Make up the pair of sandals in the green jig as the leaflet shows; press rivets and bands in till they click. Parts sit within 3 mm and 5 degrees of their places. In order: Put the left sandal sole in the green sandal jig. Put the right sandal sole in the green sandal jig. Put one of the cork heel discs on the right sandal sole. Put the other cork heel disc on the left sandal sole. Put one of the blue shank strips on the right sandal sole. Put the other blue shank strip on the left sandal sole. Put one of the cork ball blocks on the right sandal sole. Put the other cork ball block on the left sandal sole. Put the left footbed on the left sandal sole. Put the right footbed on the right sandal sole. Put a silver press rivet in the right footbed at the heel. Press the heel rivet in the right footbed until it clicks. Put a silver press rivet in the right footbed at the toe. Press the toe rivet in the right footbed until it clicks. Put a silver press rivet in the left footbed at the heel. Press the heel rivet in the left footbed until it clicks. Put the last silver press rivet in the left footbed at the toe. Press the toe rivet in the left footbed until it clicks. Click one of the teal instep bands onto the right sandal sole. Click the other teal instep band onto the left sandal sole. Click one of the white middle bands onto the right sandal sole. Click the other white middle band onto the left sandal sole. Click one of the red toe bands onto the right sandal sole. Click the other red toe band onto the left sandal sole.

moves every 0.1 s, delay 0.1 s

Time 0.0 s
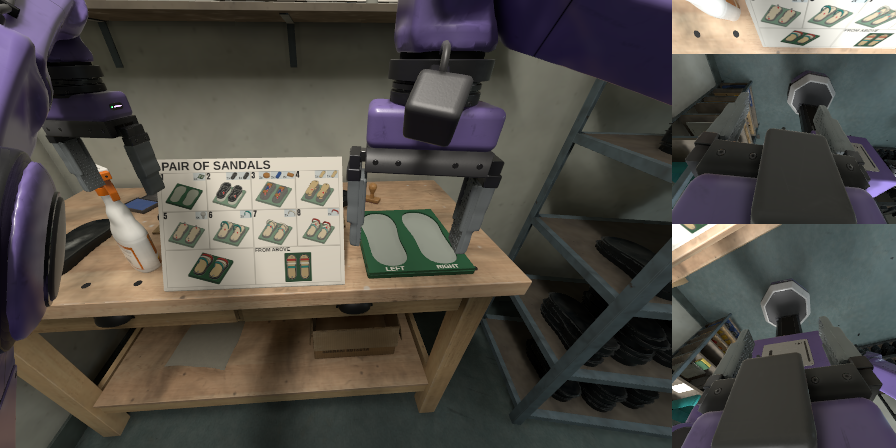C534 R517541302500600500599500488094e580518256 L417543337500600500599500488094e455516268 E507533

hold
R500499500 L500498500
R500495500e500495500 L500495500e500495500
R500489500e500489500 L500489500e500489500
R500482500e501482500 L500483500e501482500
R500477499e500477500 L500477499e500477500
R500471499e498473499 L500471500e498474500
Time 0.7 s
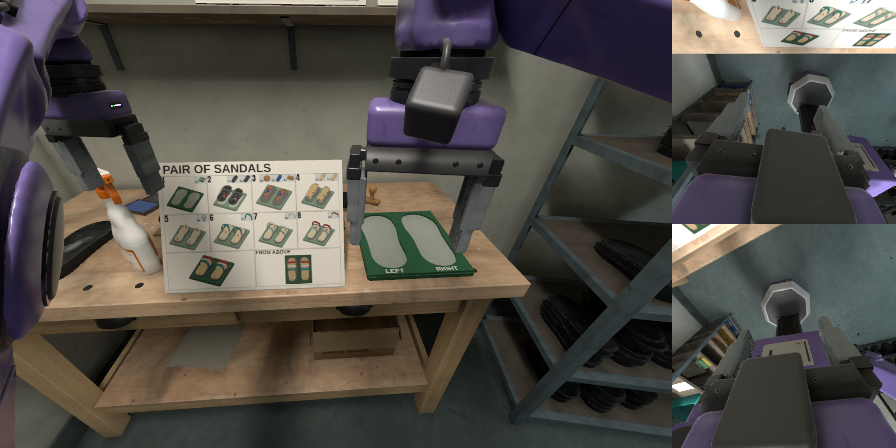C534 R517541302500600500599500488094e580517256 L417543337500600500599500488094e455515268 E507533

R500468500e497471498 L500467500e496472500
R500467500e497471499 L500467500e496472500
R500470500e498472499 L500470500e498472500
R500472500e500473500 L500472500e500473500
R500473500e500473500 L500473500e500473500
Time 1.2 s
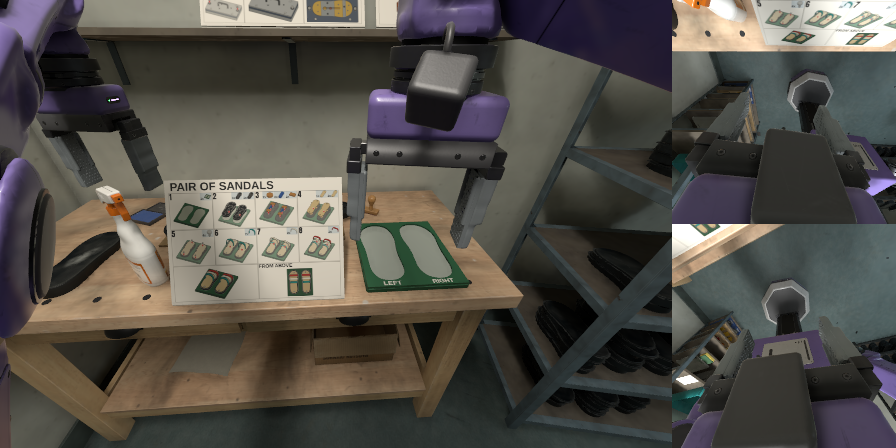C534 R517539302500600500599500488094e579516256 L417541337500600500599500488094e454514268 E507533

R500474500e501473500 L500474500e501473500
R500473500e500473500 L500473500e500473500
R500474500e501473500 L500474500e501473500
R500473500e500473500 L500473500e500473500
R500474500e501473500 L500474500e501473500
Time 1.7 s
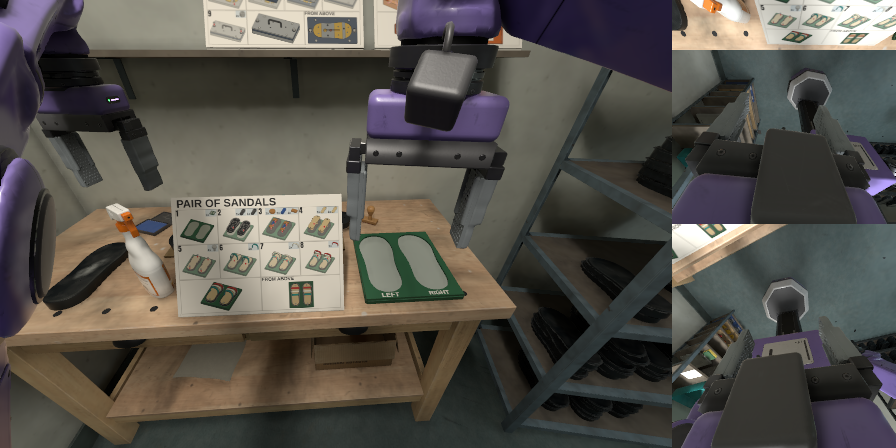C534 R517539302500600500599500488094e579516256 L417541337500600500599500488094e454515268 E507533

R501473500e501473500 L500473500e501473500
R500473500e501473500 L500473500e501473500
R500472500e500473500 L501473500e500473500
R500473500e500473500 L501473499e500473499
R500473500e500473500 L500472499e499473499
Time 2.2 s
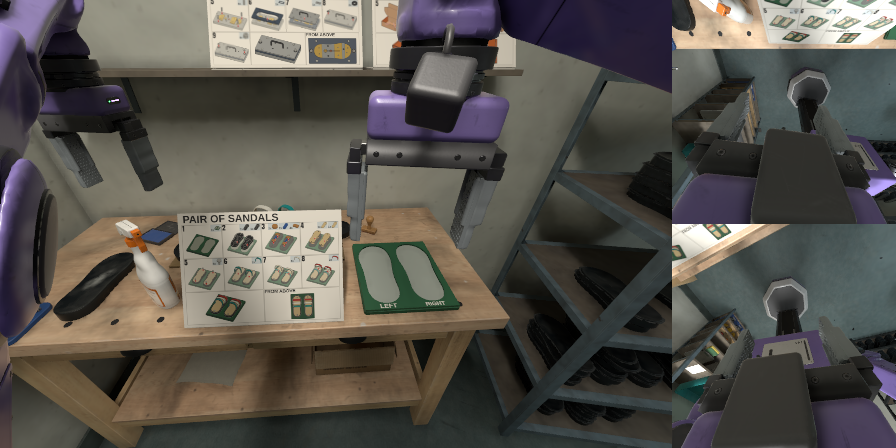C534 R517540302500600500599500488094e579516256 L417541337500600500599500488094e454515268 E507533

R500473499e500473500 L500472500e499473500
R500473499e501473500 L500473500e500473500
R500473500e501473500 L500474500e501473500
R500474500e501473500 L500474500e501473500
R500476500e502474501 L500476500e502473500
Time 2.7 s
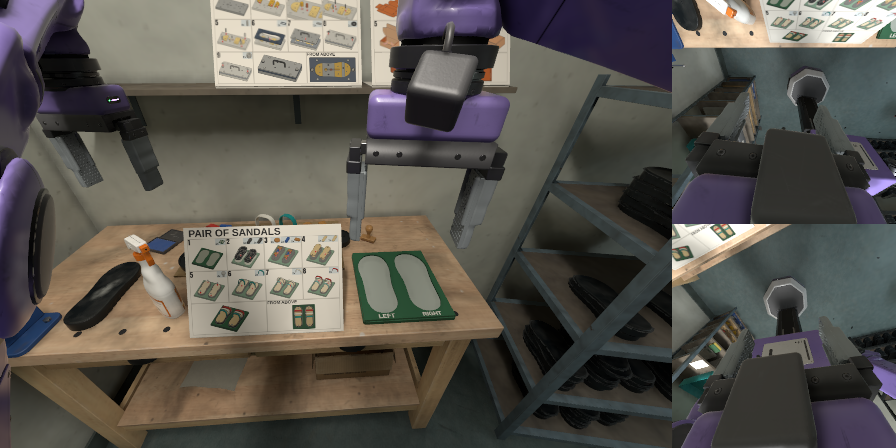C534 R517540302500600500599500488094e579516256 L417541337500600500599500488094e454514268 E507533

R500481500e504476502 L500480500e504475500
R500486500e503483502 L500487500e504482500
L500493500
hold
hold
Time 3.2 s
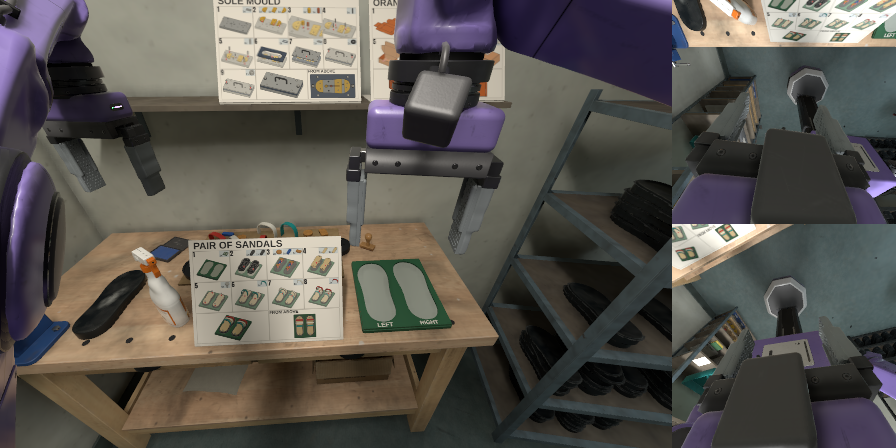C534 R517541302500600500599500488094e580518257 L417543337500600500599500488094e455516268 E507533

L501499500
L509497500500503500500
L520494500500506500500
L536489501500510500500
L549485502500513500500
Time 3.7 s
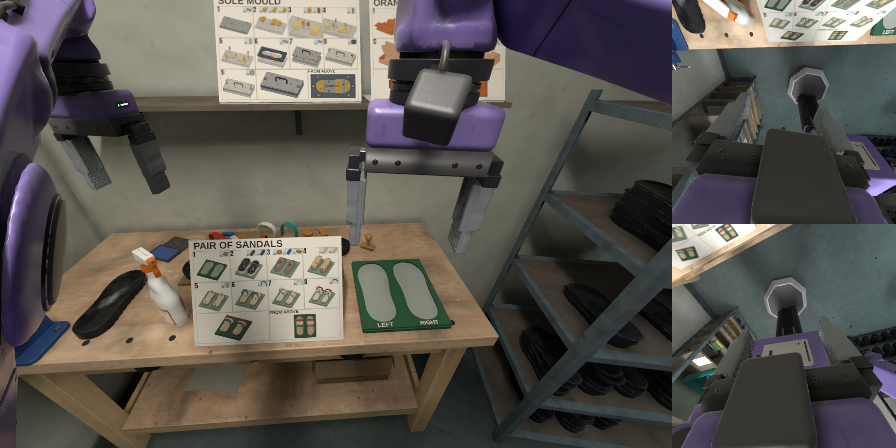C534 R517541302500600500599500488094e580518257 L422542337500600500599500483094e456516266 E507533

L558483503500516500500
L563483503500518500500
L563483503500518500500e499497494
R500500500 L562483503500518499500e491496497
L555484502500516499500e487497502
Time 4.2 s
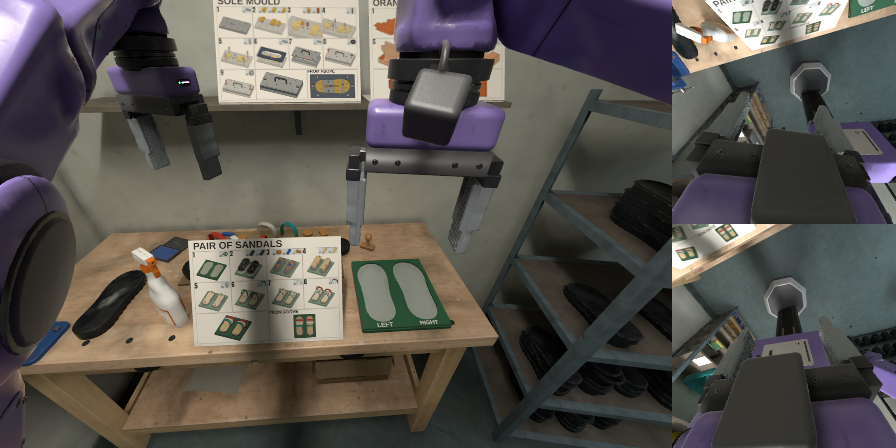C534 R517541302500600500599500488094e579518257 L447535339499600500591501460094e458515264 E507533

L547486502500514499500e490500506
L534489502500510499500e494501507
L524493502500507499500e495501507
L513496501
hold
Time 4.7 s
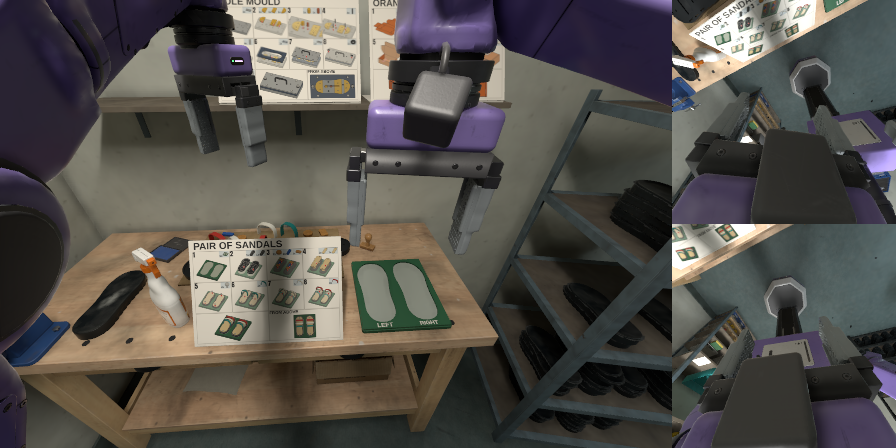C534 R517541302500600500599500488094e580518257 L461531340500600500585500447094e455515265 E507533

hold
hold
hold
hold
B501500502
B504500509
